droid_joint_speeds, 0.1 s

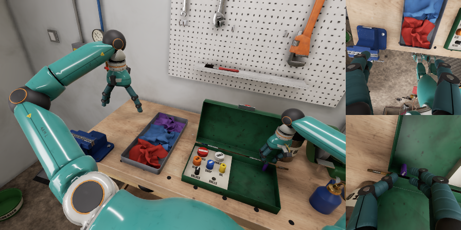R joints 102 73 -70 95 94 -90 -60, 548 -269 85, 9 -1 -100, -28 96 -3, 21, tips 0 -19 145, 12 19 147, -12 19 146. L joints 135 93 -80 97 -63 114 -51, 416 357 297, 0 0 -100, 0 -100 0, 126, tips 0 75 145, 12 -74 147, -12 -74 147. Torso joints 427. Base. Camera -119 7 665, 81 22 -55, 29 -96 5

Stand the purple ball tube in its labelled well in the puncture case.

[-0.08, -0.02, -0.01, -0.01, -0.05, 0.08, -0.02, 0.83, 0.000, 0.000, 0.000, 0.000, 0.000, 0.000, 0.000, 0.000, 0.000, 0.00, 0.00, 0.00, 0.01, 0.00, 0.00, 0.01, 0.00, 0.000, 0.000, 0.000, 0.000, 0.000, 0.000, 0.000, 0.000, 0.000, 0.000, 0.000, 0.000, 0.00]
